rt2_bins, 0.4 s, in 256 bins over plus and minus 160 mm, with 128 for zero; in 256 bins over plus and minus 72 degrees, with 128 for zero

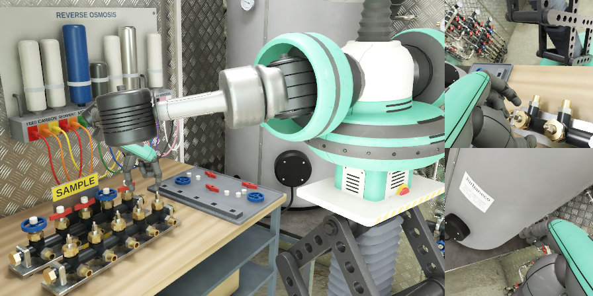R 264 -355 486, -1 0 -100, 88 -48 -1, 96, tips 15 -12 123, 21 106 124, 4 106 125, -13 107 122, -28 104 102. L 417 335 150, 0 1 -100, 49 87 0, 29, tips 15 -16 124, 15 -77 126, 7 -44 74, -10 -40 66, -22 -39 59. Base. Camera -505 753 597, 77 -56 -32, -58 -81 1

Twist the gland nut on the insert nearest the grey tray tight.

0 128 128 128 128 128 128 0 128 128 128 128 128 128 128 128 128 128 128 128 128 128 128 139 100 91 128 128 123 177 128 128 128 128 128 128 128 128 128 128 128 128 128 128 128 128 128 128
